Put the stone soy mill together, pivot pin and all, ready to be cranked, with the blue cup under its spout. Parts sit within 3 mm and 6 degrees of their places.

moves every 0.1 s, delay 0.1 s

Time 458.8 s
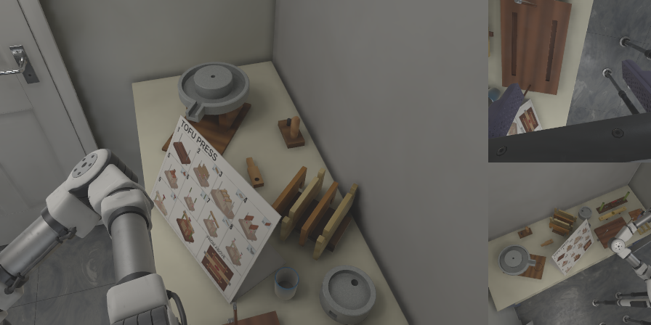C549 R475662277504600493421499439110e438635357

hold
B501502503
B503506511
B507511523
B511517535
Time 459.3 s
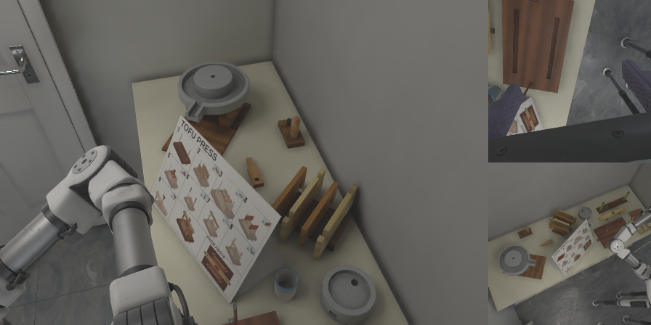C549 R476662281504600493422499437110e438635359

B514523546
B516529556
B518533564
B520536570
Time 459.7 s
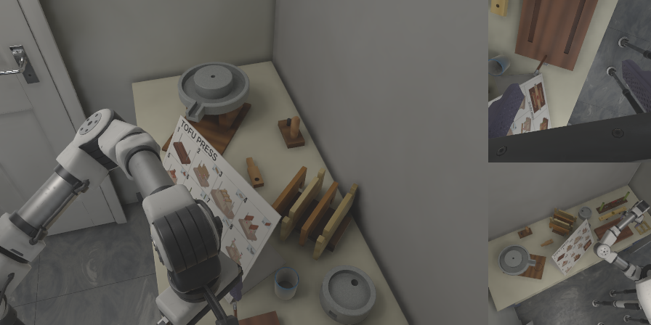C549 R483662314505600494432499427110e434635383

B521538575
B522540579
B522540580
B522540579
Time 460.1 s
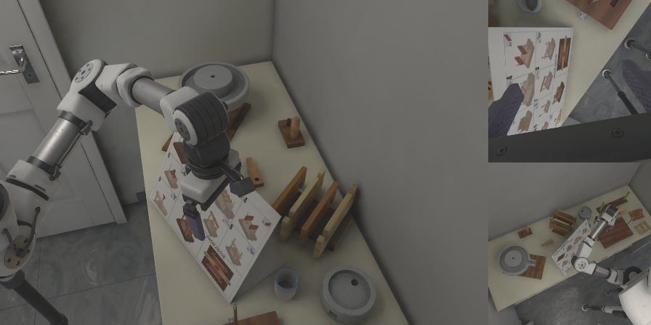C549 R484662366506600495449499414110e422635422

B521539576
B520537572
B519533566
B517529559
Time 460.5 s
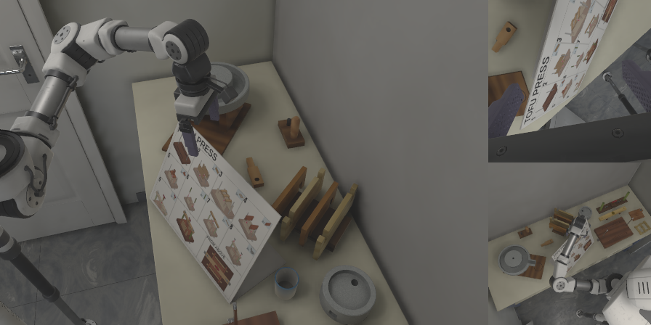C549 R474662417507600496469498405110e401635459

B514525549
B511520539
B508514527
B505507516
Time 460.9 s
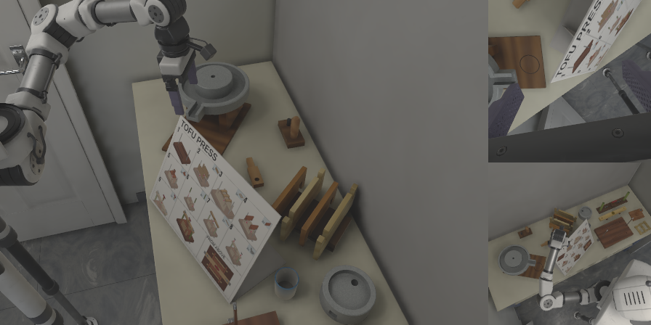C549 R462662447507600497482498402110e382635481

hold
hold
hold
hold
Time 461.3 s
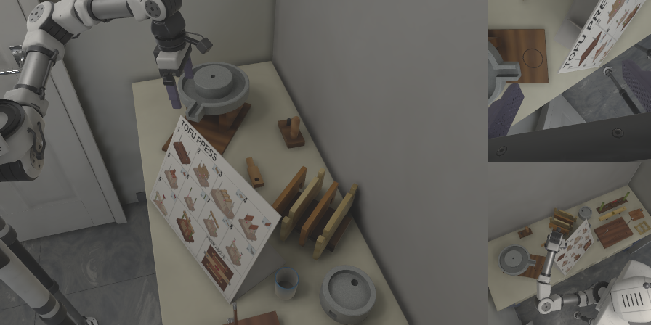C549 R461662450507600497483499401110e378635484

hold
R504503503500500499460
R509507507500499498460
R518513514499498496460
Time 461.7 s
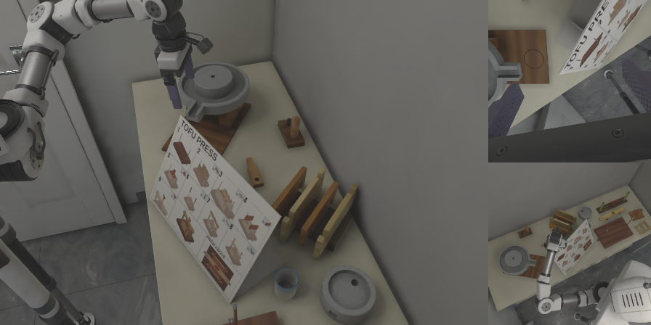C549 R462663451508600498483499401110e378636484

R526519521499497495500
R533525526499496493500
R536528530500495492460
R538529532500495492460
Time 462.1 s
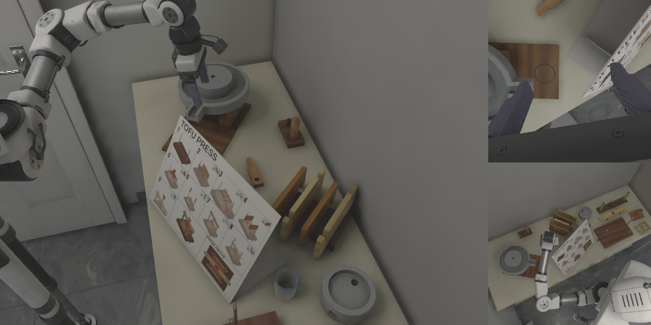C549 R473671460516599496488498401079e381641486

R539528532500495492465
R540529531500495491500
R539529532501495491500
R539528532501495491500
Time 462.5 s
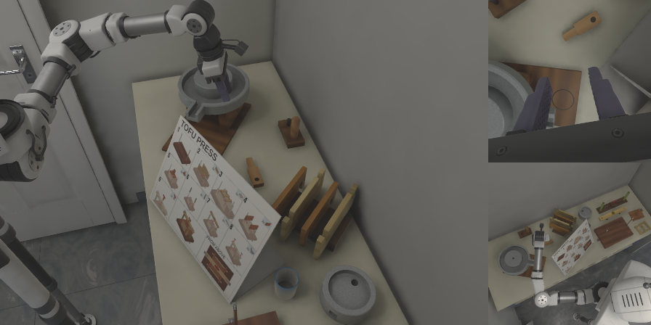C549 R489683473527596497495499400037e386649487

R539528532500495491500
R539528532500495491500
R539528532501495491500
R539528532501495491500
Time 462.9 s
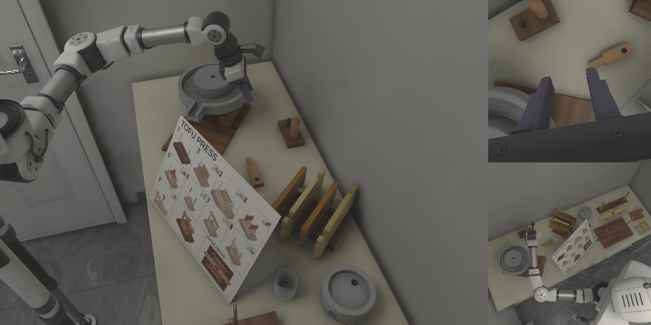C549 R505695485538593499502499400037e393658486

R539528532501495491500
R539528533502495492500
R539528533502495492500
R539528532502495491500
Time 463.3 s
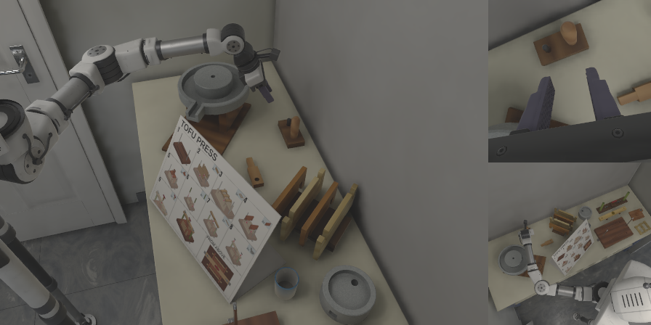C549 R521707499548588504509499400037e403665483

R538528532502495491500
R536525530502495492500
R531521526501495493500
R523514518501497494500
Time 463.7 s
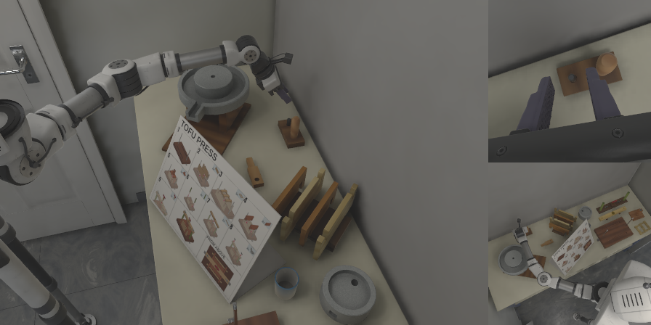C549 R536718511556582508515500401037e416672477

R514509512501498496500
R507503506
hold
hold
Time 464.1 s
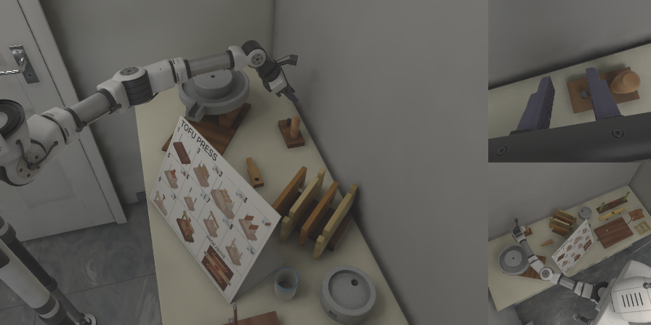C549 R541722515560580510518500402037e423675472

R500500500
hold
hold
R500500499
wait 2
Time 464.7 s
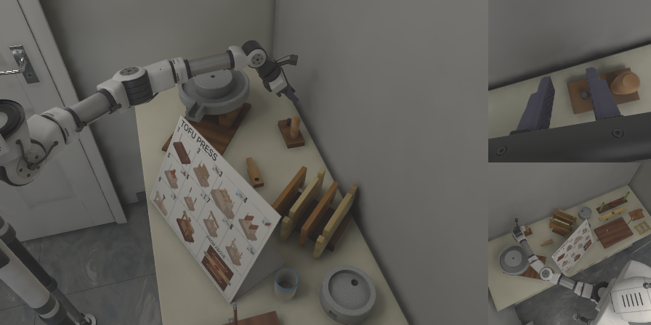C549 R541722515560579511518500402037e423675472

hold
R500505499500500500494
R499511497
R497521495
R496529495
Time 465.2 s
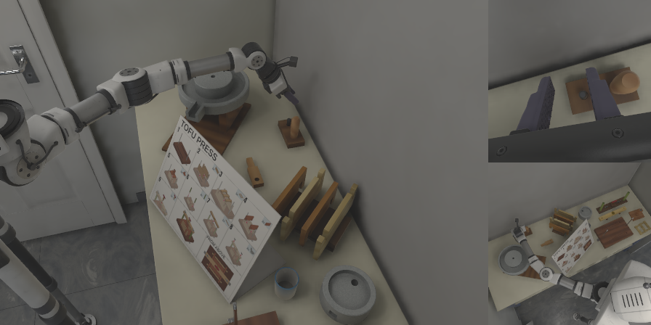C549 R541724514560579511518500402037e423676472

R496534495
R497534497
R498530498
R500524499
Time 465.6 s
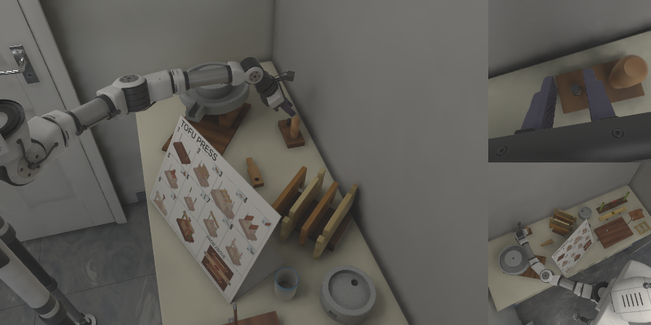C549 R539736512560579511518500402031e421682472

R500517500
R500513500
R500507500
hold
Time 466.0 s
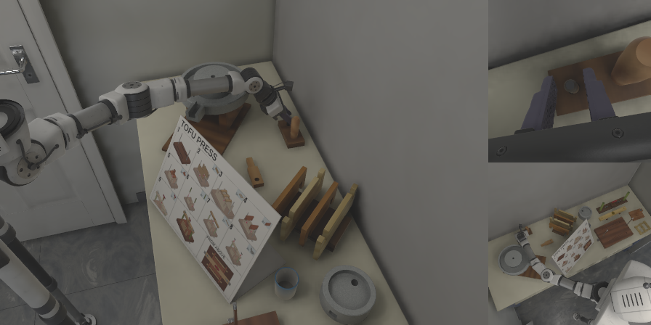C549 R539744512560579511518500402031e422686471

hold
R500499500500500500470
R500500500
hold
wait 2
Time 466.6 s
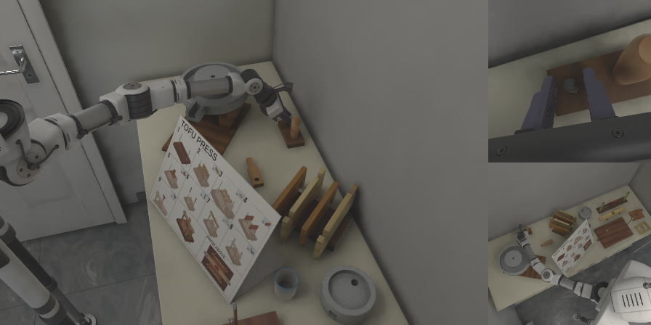C549 R539745512560579511518500402031e422686470

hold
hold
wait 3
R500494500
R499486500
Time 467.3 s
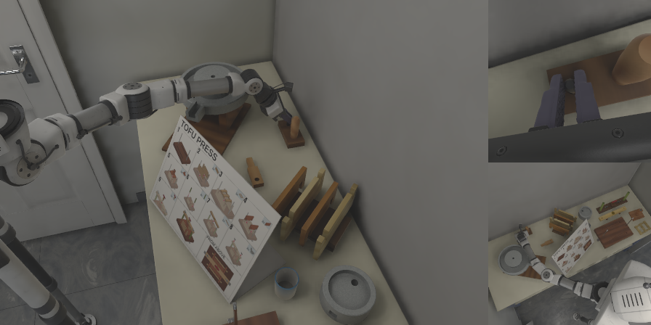C549 R539745512560579511518500402013e422686471

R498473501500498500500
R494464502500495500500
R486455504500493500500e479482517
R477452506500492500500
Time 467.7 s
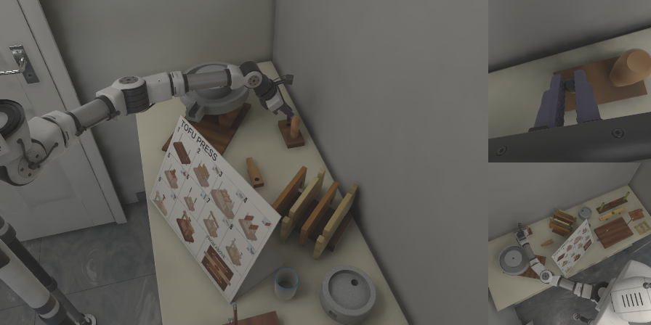C549 R538735513559579513521500402013e419682474

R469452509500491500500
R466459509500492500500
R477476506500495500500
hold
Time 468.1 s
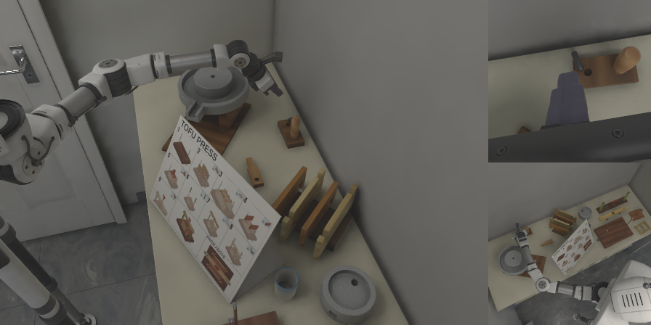C549 R527716516558579520533500405000e406674482

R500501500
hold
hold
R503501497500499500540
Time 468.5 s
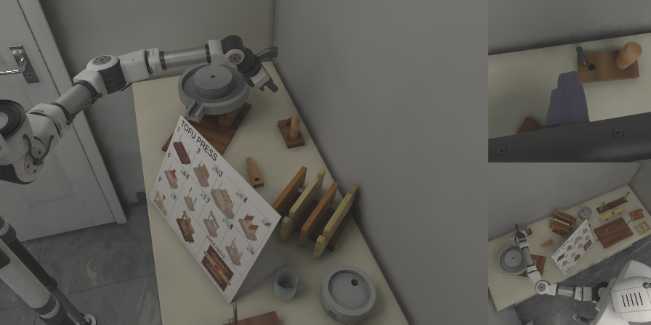C549 R525714516557579521534500406000e404673483

R507504494500498500540
R514507488500497500540
R520510483500495500540
R527513476499493501540
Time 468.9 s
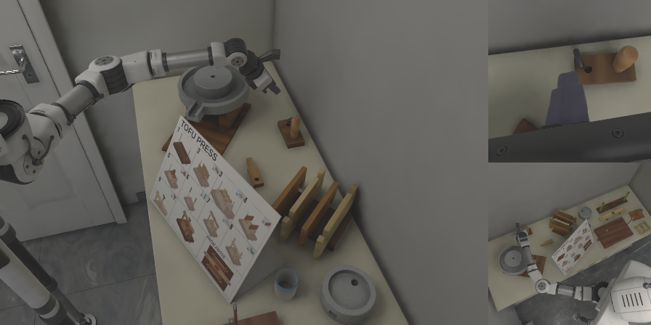C549 R527716514557579522537500407000e406673482

R531515473499492501537
R529515474500493501500
R524513479500494500500
R516508486500495500500
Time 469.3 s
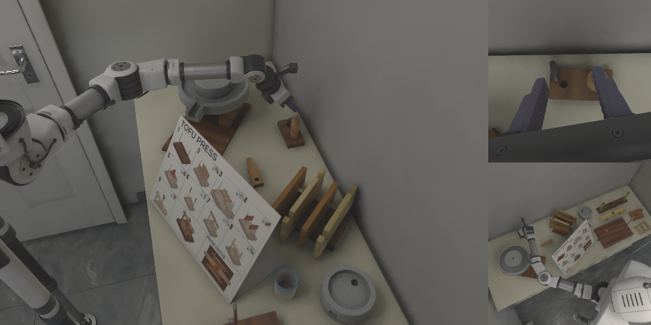C549 R539722504553580527546500411050e418674476

R510505491
R505502496
hold
hold
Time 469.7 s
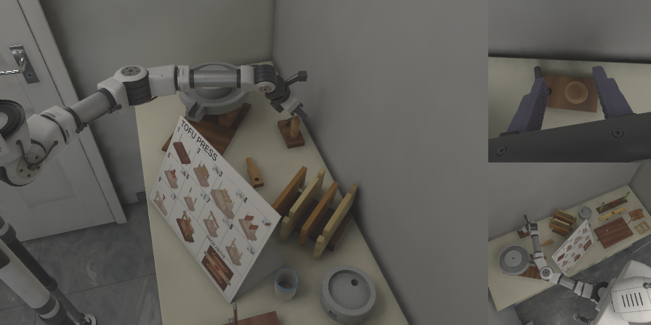C549 R544724499552580530550500413051e424674472

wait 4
R500500501
hold
hold
hold
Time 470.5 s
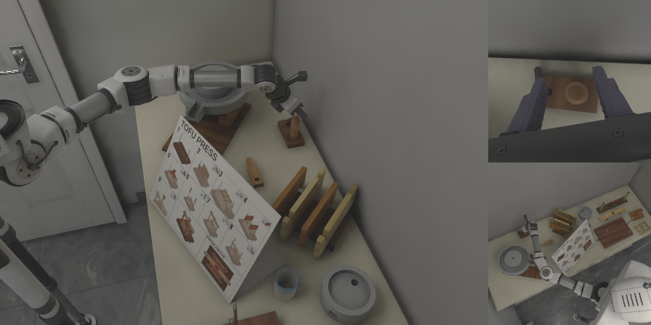C549 R544724500552580530549500413051e424674472

R500504499
R500510499
R500519499
R500526499
R500526499
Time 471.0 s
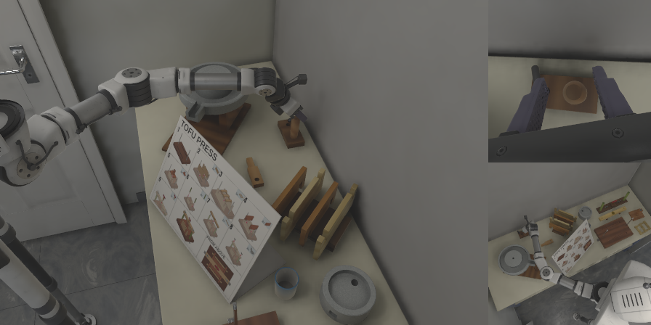C549 R544728499552580530549500413051e424676472

R500521500
R500516500
R500512500
hold
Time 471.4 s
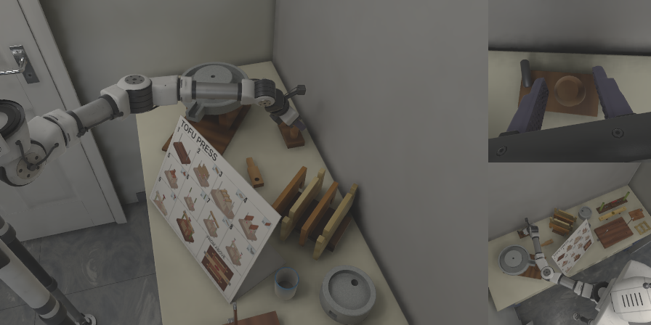C549 R544737499552580530549500413051e424681470

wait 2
R500500500500500500460
R500500500500500500460
R500500500500500500460
hold
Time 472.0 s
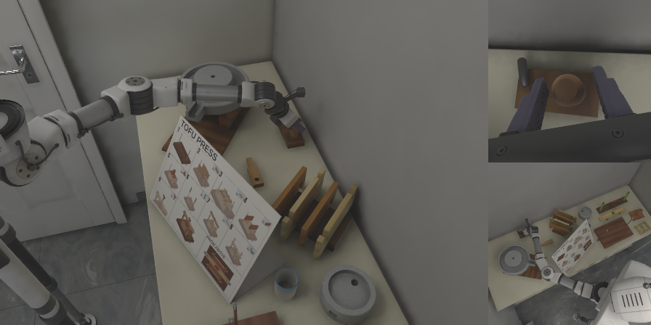C549 R544739499552580530549500413051e424681470

R500500500500500500460
R500500500500500500467
hold
hold
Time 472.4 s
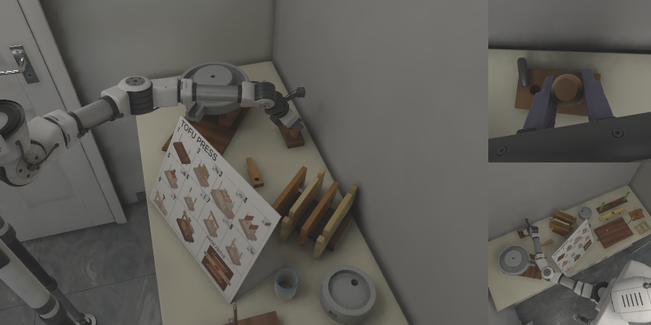C549 R544739499552580530549500413028e424681470

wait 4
R500495500
R500489499
R497480496500504500500
R492476491500508500500
R484478484500513500500
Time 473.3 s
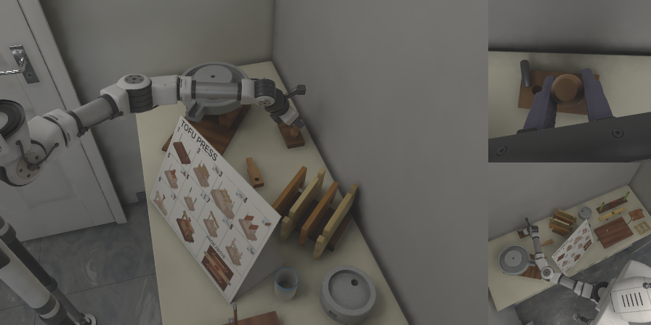C549 R544735498553580529548500412028e423679471

R478485477500516500500
R474491473500518500500
R473494471500519500500
R473496470499519500500
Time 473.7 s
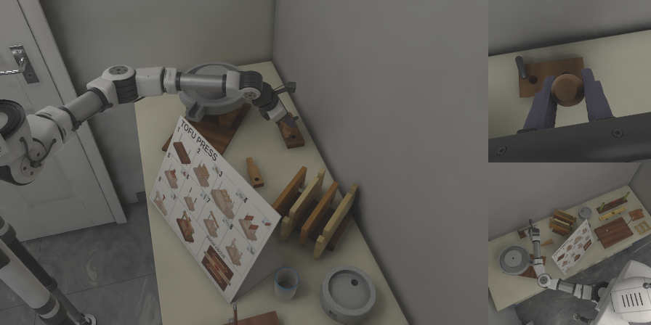C549 R535727490558580518529501404028e411678479

R473497470499519501500
R472498470499519501500
R472499470500519500500
R472501470500519500500
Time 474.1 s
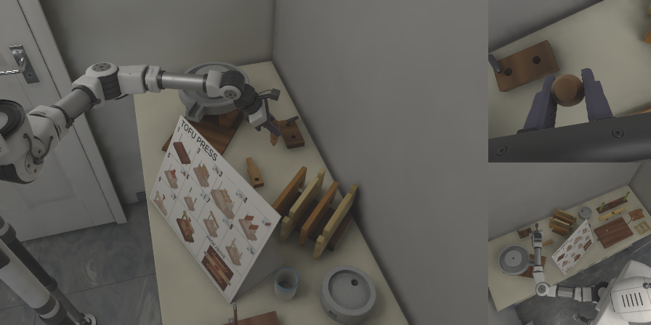C549 R524726478560580502502500400028e399679484

R472502470500519500500
R471503470499519501500
R471505470499519501500
R472508471500519500500
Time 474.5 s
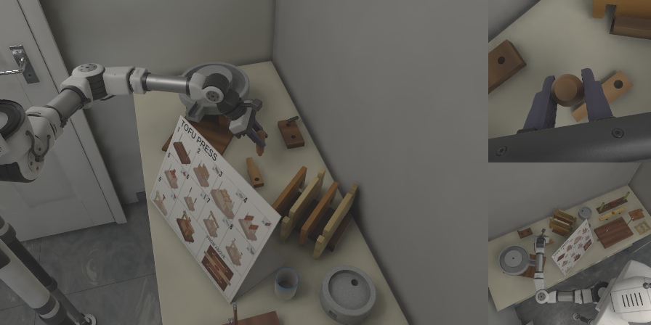C549 R512726466558580486476500403028e389681486

R475511474500517500500
R483511483500513500500
R491510490500509501500
R496507496
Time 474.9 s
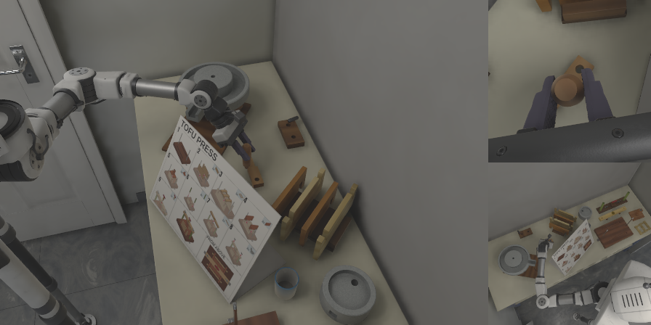C549 R502730456554580473454501411028e382685486

hold
hold
hold
R505500498
R510501495
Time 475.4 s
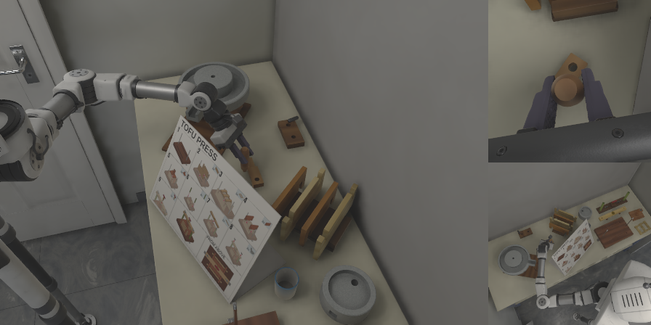C549 R501732455552580471451500413028e382686486

R517503490
R522504488
R520507488
R514510492
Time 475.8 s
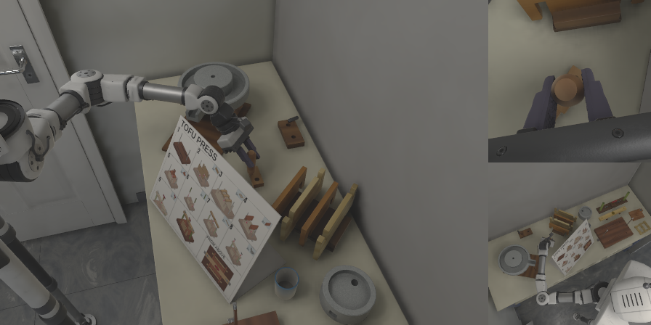C549 R507733451552580471451500413028e388686485

R506511496
R502509499
R500507500
R500509500
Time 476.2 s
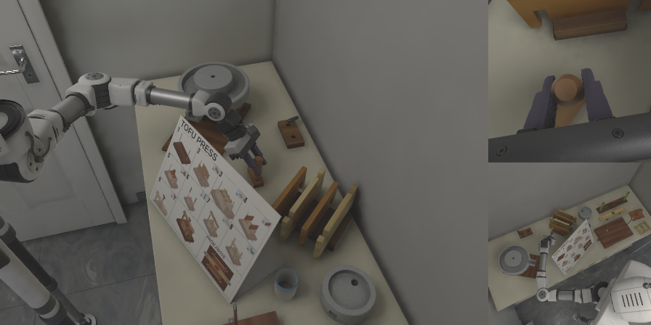C549 R511736449552580471451500413028e392688483

R500512500
R500513500
R501515500
R501518500
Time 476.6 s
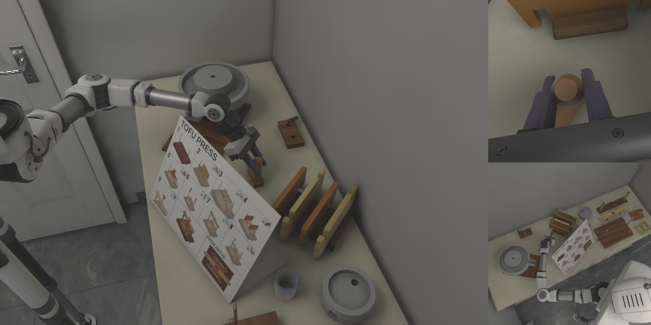C549 R511737449553580471451501413028e392688483

R501519500
R501520500501501502500
hold
hold
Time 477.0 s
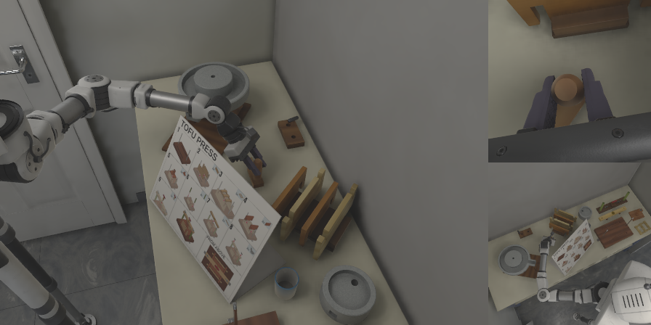C549 R511739449552580471450500413028e392689483

hold
R501514500
R501516500
R501517500
R500517500
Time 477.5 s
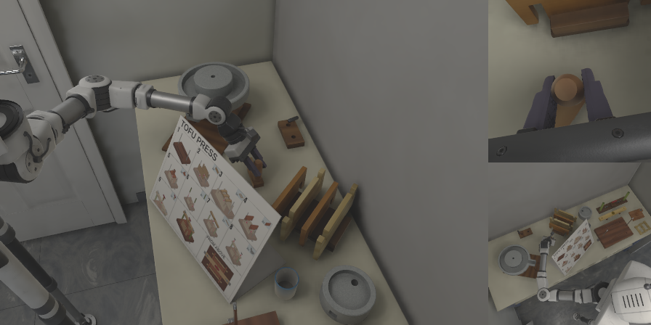C549 R511740449552580470450500413028e392689483

hold
R500517500
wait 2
R500513500
R500509500500500502500
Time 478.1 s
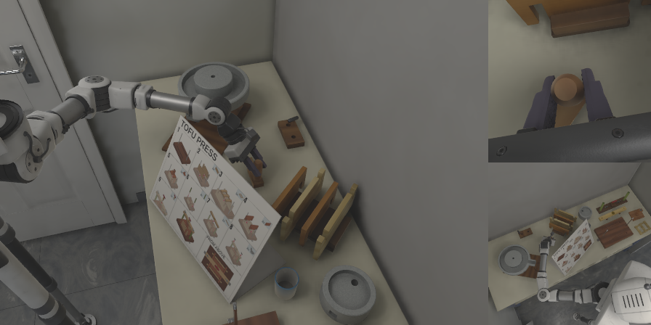C549 R511740449553580471450501413028e392690483

R500504500
R500501500500500501523
R500500500
hold
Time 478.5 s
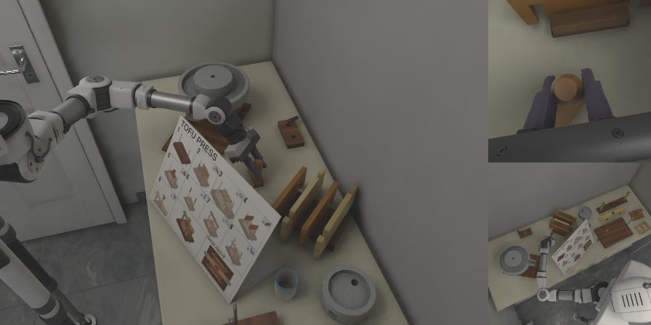C549 R511740449552580470450500413028e392689483

hold
hold
hold
hold
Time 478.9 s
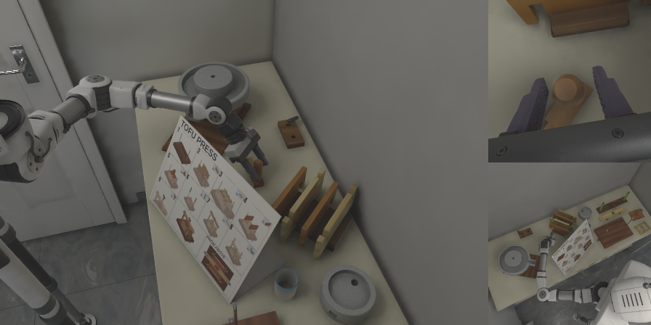C549 R511740449552580470450500413051e392689483

hold
R499494500
R500486500500499500484
R501472502500496500500
R502462504500492499500
